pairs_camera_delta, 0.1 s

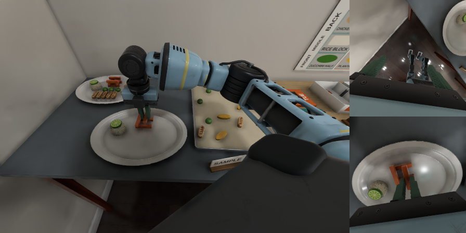R -113 -3 514, 0 70 71, 100 4 -3, 13. L -353 79 83, 1 71 71, 85 -38 37, 110. Base. Head -32 45. Camera 425, 0 -70 -71

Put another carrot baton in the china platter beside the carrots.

R: position x=+1 y=+6 z=+6 grip=-2 | L: position x=+0 y=+0 z=+0 | base forward=+0 left=+0 turn_left=+0.0 | head pan=+0.1 tilt=+0.1
